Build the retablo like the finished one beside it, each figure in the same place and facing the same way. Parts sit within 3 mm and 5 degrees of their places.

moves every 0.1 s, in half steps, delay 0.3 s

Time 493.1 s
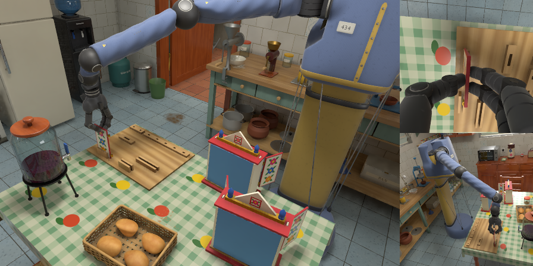C533 R394677521503600504560495580000t500489674i515512676m485512676e490552558

R509484504
R509474504
R509464504i500485494m500486495
R507460504
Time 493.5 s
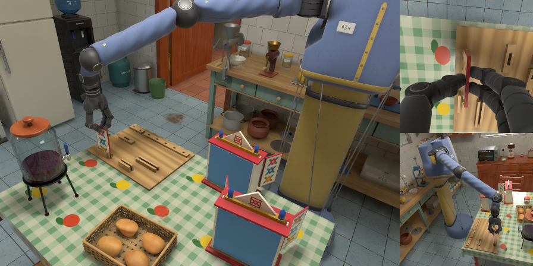C533 R394677521503600504560495580000t500489674i515512677m485512676e490551558

R508458502
R512456501
R534458505500506500500
R562462508500512500500
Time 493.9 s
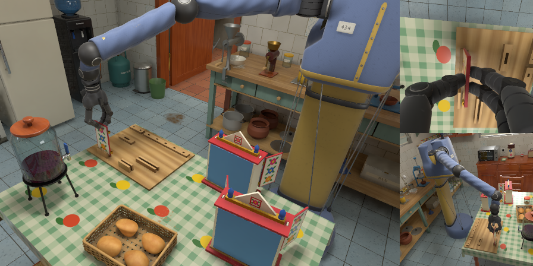C533 R394670522503600504560495580000t500489674i515511677m485512677e489545562

R587476508498518500500
R602488505498522500500
R614496504498524500500
R626498501499526498500
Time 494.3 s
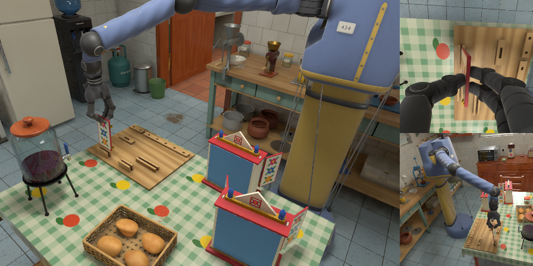C533 R400664522503600504563495577000t500489674i515511677m485512677e487538575

R631500503499528498500
R635500504500530498500
R635500505500530498500
R635500505499530496500
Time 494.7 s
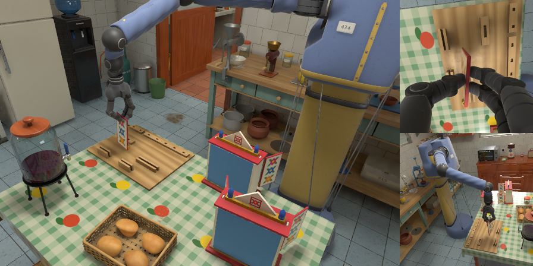C533 R426662523503600503577496564000t500489674i515511677m485512677e488535604

R634500507499528496500
R635498505499528498500
R635500505499530498500e509502537
R635500505499530496500
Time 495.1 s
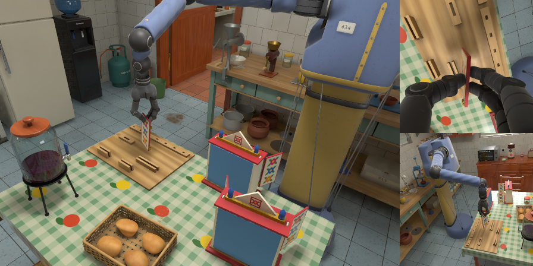C533 R453663525503600503589496545000t500489674i515511677m485512677e491537619

R635500505499530496500
R635500505501530496500
R635500505501530496500
R633500503499528498500
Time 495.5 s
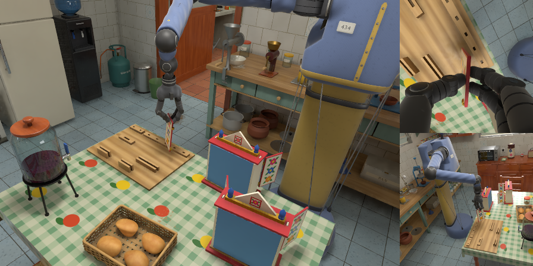C533 R477663527503600502596497528000t500489674i515511677m485512677e493537625

R635500505499528498500e500502500
R634500507501530496500
R632498501501530496500
R631502494501528496500
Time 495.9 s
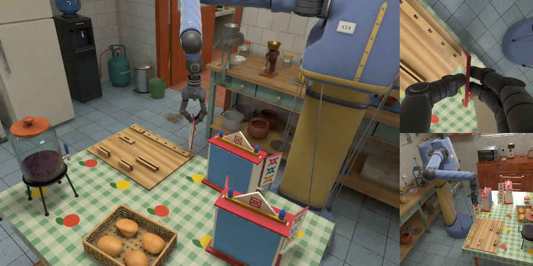C533 R504663528503600501600497508000t500489674i515511677m485512677e494539628

R604506473500524498500
R555514446500516498500
R517516434e482502425
R501512449
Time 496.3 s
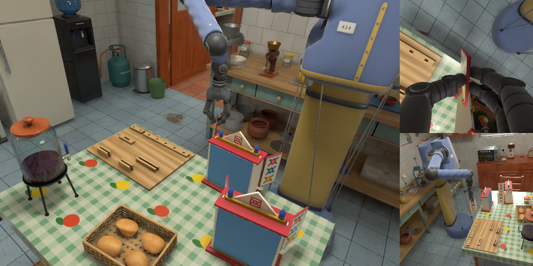C533 R535664529504600501599496484000t500489674i515511677m485512677e491540618

R497502472
hold
hold
hold
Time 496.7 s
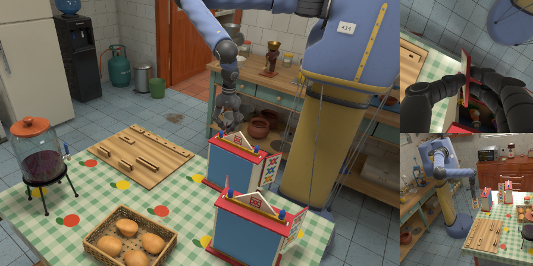C533 R538667517505600501598496479000t500489674i515511677m485512677e488541605

hold
hold
R502498499m500485493
R500498498
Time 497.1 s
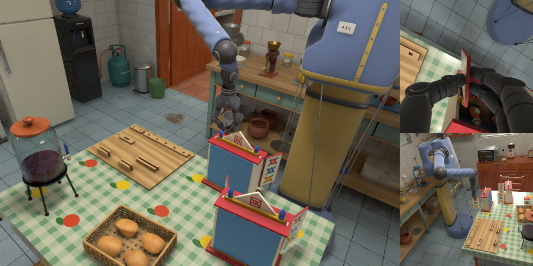C533 R538667517505600501598495479000t500489674i515511677m485512677e488541605

R499498498
hold
R500498500
hold
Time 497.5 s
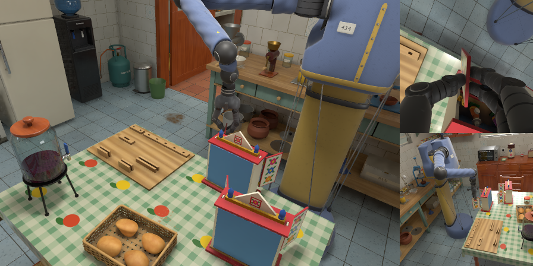C533 R538667516505600501598495479000t500489674i515511677m485511677e488541605

hold
hold
R499498498499502498500
R495498495499502496500
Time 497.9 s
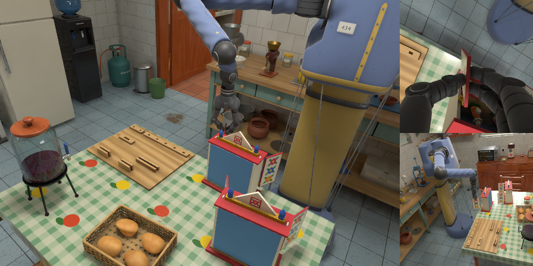C533 R537668516505600501598495479000t500489674i515511677m485511677e488541605

R493498494499502496500
R496498493499502496500
R495502495499502496500
R497504495499500496500
R500506498
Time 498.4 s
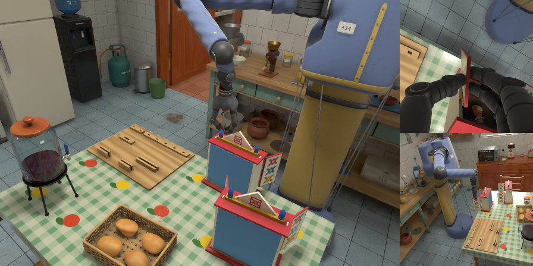C533 R536668515507600500597493478000t500489674i515511677m485511677e488541606

R502506500
R504508501
R504508501
R504508501
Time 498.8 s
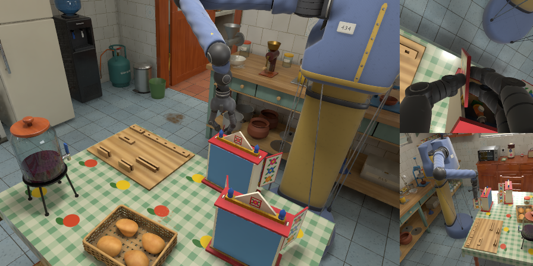C533 R535670514511599500597490478000t500489674i515511677m485511677e489542607

R502508500
R502508500
R502504500
R504500501
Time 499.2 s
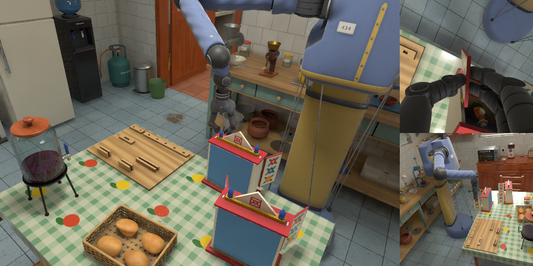C533 R535672514511599500597490478000t500489674i515511677m485511677e489543606

hold
hold
R502498500t500516493i500487494m500487494
Rt500507497i500494498m500494498
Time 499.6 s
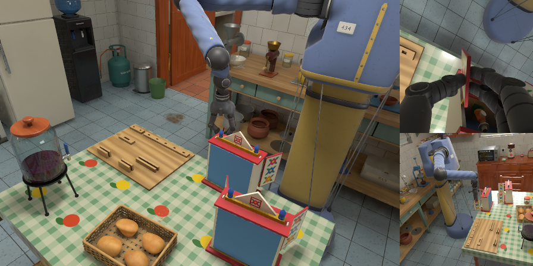C533 R535673514511599500597490478000t500489674i515511677m485511677e489543606

Rt500499500i500501500m500501500
Rt500498500i500502500m500502500
Rt500497500i500503500m500503500
Rt500497500i500503500
Rm500502500
Rt500498500i500503500m500503500
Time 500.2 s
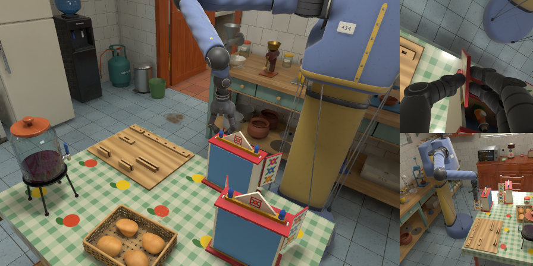C533 R535673514511599500597490478005t500486674i515514677m485514677e489543606

Rt500497501i500503500m500503500
R504490501t500493502i500507501m500507501
R504480501t500493502
R503462503498500500500t500494501
R506446508496502501500
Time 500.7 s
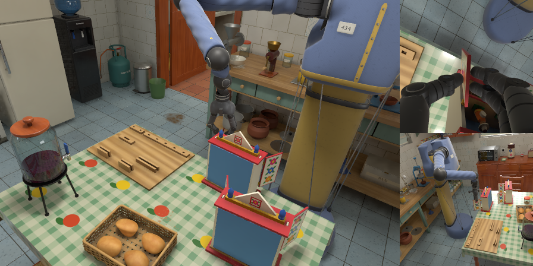C533 R535673514511599500597490478014t500482675i515518677m485518677e489543606

R516460525487502503500t500490500i500509500m500509500e514478574
R526490544474504504500t500483500i500517500m500518500
R531510555468506504500t500476500i500524500m500525500
R532518562466506506500t500473500i500528500m500528500
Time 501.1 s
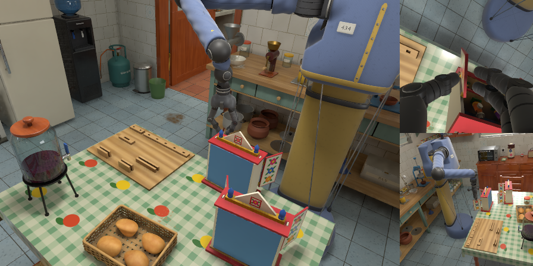C533 R536665515510599497597490477024t500476676i515522678m485522678e489541610

R532522560463506507500t500474500i500527500m500526500
R532524560461506507500m500518500
R530524559463508507500
R528524559466508506500
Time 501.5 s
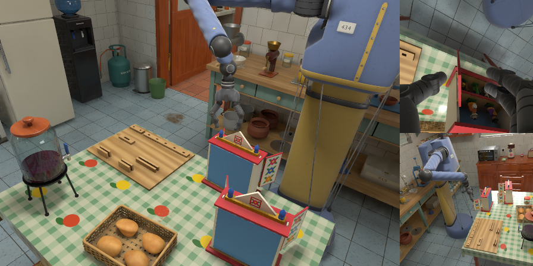C533 R541668527506597475597488477077t500449677i515549679m485549678e497541637

R524522553467506506500
R516516541474504506500
R510510527483502504500
R507504514489502501500
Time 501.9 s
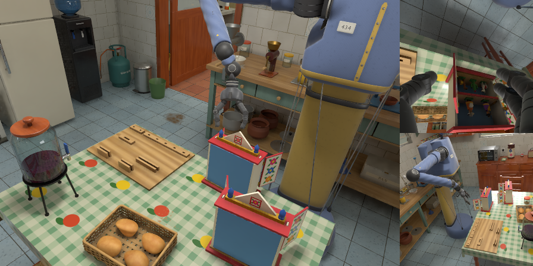C533 R547674539500586449596486476104t500436677i515563678m485562678e514537668

hold
hold
hold
hold
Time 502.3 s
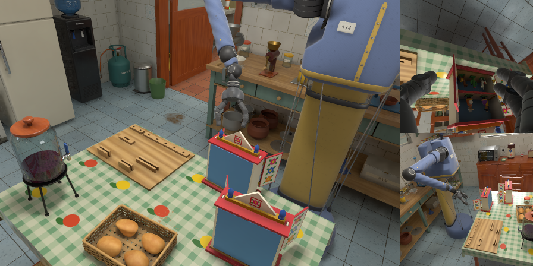C533 R548676543498582442596485476104t500436677i515563678m485562678e517535672

hold
R502498500
hold
hold
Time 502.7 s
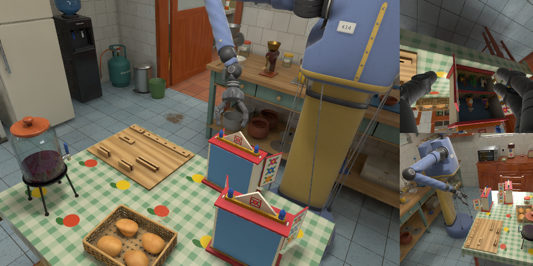C533 R548676543498581442596485476104t500436677i515563678m485562678e518535673

hold
hold
hold
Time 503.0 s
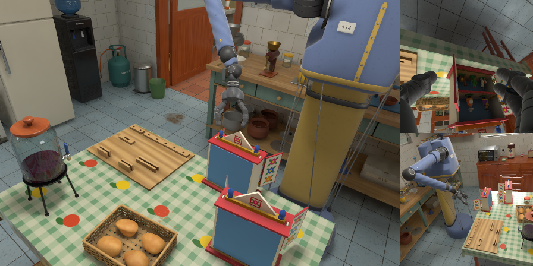C533 R548676543498581442596485476104t500436677i515563678m485562678e518535673

hold
hold
hold
hold
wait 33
done
